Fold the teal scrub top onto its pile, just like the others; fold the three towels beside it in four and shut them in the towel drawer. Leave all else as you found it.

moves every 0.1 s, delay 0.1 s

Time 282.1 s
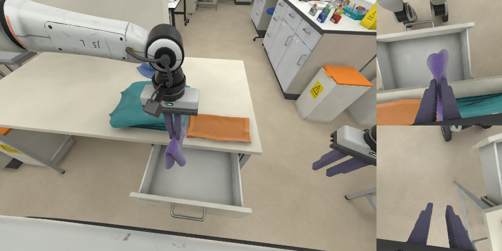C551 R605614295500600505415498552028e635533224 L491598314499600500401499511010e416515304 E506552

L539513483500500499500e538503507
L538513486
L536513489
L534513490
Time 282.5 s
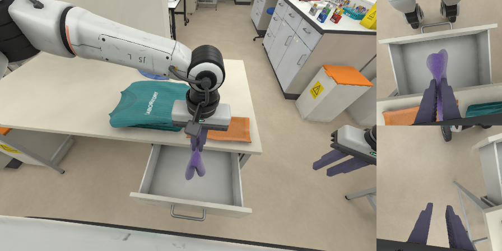C551 R605614295500600505415498552028e635533224 L508603308499600500401499512010e433516308 E506552

L532513492
L529513494
L527514495
L525514497
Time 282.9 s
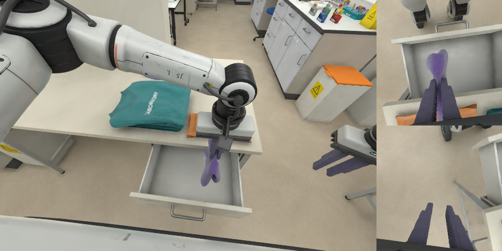C551 R605614295500600505415498552028e635533224 L521609304500600500401500511010e448521308 E506552

L523515498
L520516499
L518517499
L517518500
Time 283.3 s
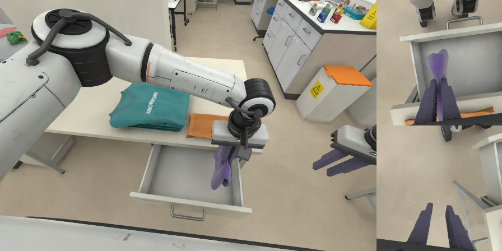C551 R605614295500600505415498552028e635533224 L531616303500600500401500512010e458526307 E506552

L515518501
L512519502
L509521502
L507522501
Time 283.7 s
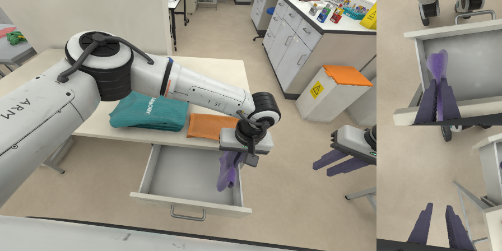C551 R605614295500600505415498552028e635533224 L537624304500600500401500512010e465532305 E506552

L505523501
L503522500
L502521500
L501519501
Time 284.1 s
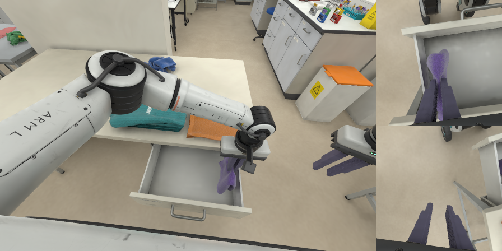C551 R605614295500600505415498552028e635533224 L539634304500600500401500512010e469539304 E506552

L501517500
L500512500
L500507501
L500503501
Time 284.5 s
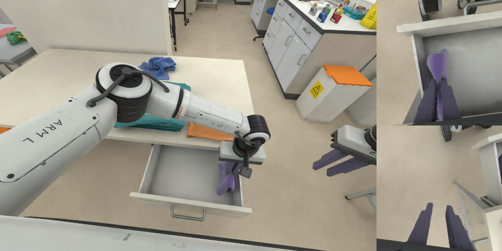C551 R605614295500600505415498552028e635533224 L539641304500600500401500512010e470544303 E506552

L500501500
hold
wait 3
L499500500500500498500
L499501500499500496500
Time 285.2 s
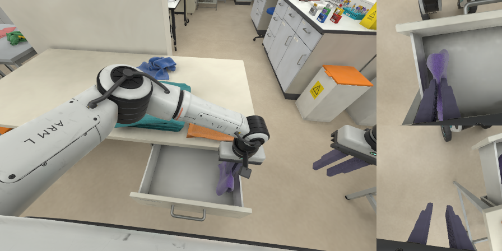C551 R605614295500600505415498552028e635533224 L539641304500600500401500512010e469544303 E506552

L498503501499499493500
L497504500499499491500
L496505501499500488500
L496506501498500487500e470504508
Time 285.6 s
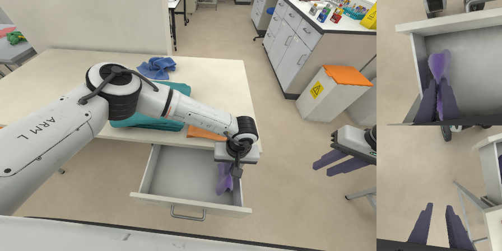C551 R605614295500600505415497552028e635533224 L538642304509600499401509511010e463544305 E506552

L495506501498500486500e468505507
L494506501498500486500
L494506500498500488500
L494506501499500489500
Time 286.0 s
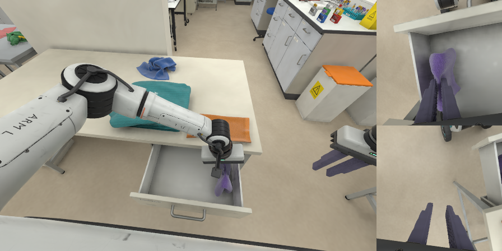C551 R605614295500600505415498552028e635533224 L535646305531595496406531510010e446548308 E506552

L494507501499500491500
L493507501499500492500
L492506502499500493500
L492507501499500494500
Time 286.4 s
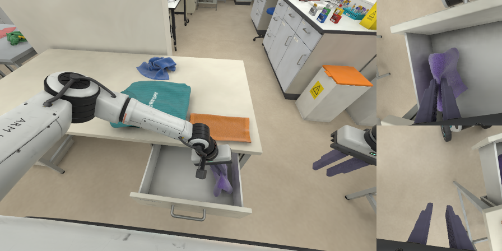C551 R605614295500600505415497552028e635533224 L533648305543590495411543510010e436552308 E506552

L492507501500500495500
L491507501500500495500
L491508502499500495500
L491508503499500496500
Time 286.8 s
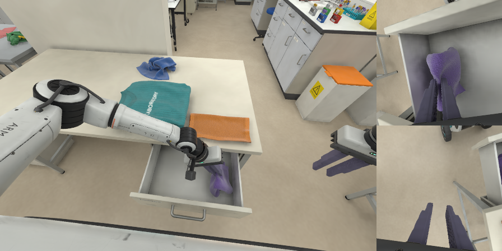C551 R605614295500600505415497552028e635533224 L529651306549587495414549510009e431555307 E506552

L491508502500500496500
L490509502500500496500
L490509501499500496500
L490510502499500497500
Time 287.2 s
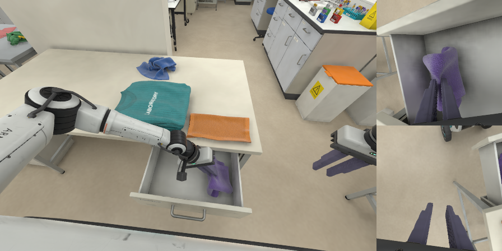C551 R605614295500600505415497552028e635533224 L525655307555583494417555509009e424559305 E506552

L490511502500500497500
L490511502500500497500
L490512501500500496500
L491513502500500496500
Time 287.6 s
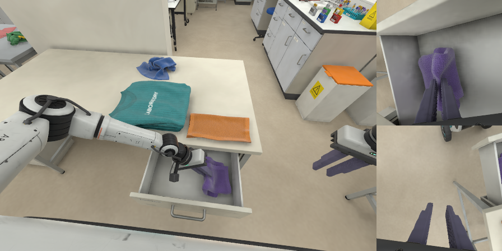C551 R605614295500600505415498552028e635533224 L521660307558581493419558509009e421561303 E506552

L492513502500500496500
L492512501499500497500
L493511501500500497500
L494509501
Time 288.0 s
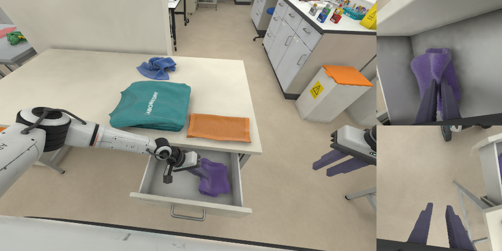C551 R605614295500600505415498552028e635533224 L517665308562578493422562509009e417567300 E506552

L496507501500500498500
L498504500
hold
hold
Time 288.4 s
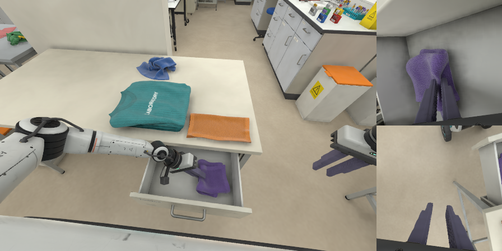C551 R605614295500600505415498552028e635533224 L515668308564577493424564509009e414571297 E506552

L500500500
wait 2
L499500500
L498500500500500501500
L496500500500500502500
